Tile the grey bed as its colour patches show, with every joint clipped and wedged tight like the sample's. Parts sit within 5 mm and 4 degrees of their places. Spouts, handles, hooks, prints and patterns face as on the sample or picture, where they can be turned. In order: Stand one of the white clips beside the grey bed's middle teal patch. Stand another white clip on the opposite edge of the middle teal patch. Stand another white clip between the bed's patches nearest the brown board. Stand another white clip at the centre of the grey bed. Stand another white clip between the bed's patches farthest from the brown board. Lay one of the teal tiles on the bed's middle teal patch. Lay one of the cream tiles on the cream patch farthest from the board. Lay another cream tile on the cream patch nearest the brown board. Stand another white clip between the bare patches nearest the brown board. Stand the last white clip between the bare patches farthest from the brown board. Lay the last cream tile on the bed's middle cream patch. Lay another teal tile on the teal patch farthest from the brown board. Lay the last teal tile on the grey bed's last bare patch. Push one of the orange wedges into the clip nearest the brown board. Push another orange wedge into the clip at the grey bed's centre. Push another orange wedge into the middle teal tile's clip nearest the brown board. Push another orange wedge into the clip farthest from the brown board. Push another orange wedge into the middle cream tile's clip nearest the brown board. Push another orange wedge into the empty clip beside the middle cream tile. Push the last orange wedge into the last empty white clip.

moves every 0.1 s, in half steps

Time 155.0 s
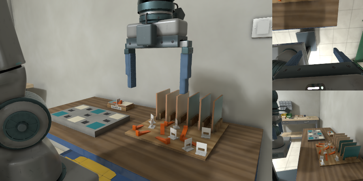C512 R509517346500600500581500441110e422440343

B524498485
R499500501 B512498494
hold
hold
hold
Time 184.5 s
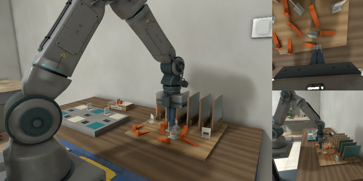C512 R530570426500600501578501437002e476453388

R411502567500442500500
R411500567501442499500
R410500565500442500500
R411502567500442500500
R411502567501444501500
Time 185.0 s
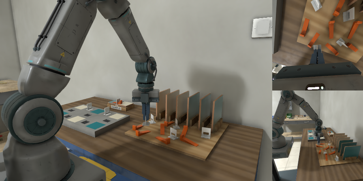C512 R506570444500600500599500486002e469451392

R411500567501444501500
R411500567500442500500
R413502568500442500500
R413502565500442500500
R413502565500442500500
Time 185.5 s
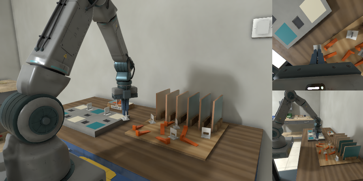C512 R483571462500600500592500539002e464452399

R413502565501444501500
R419506560501448501500
R429510553500454500500
R444520540500464500500
R460526531500474500500
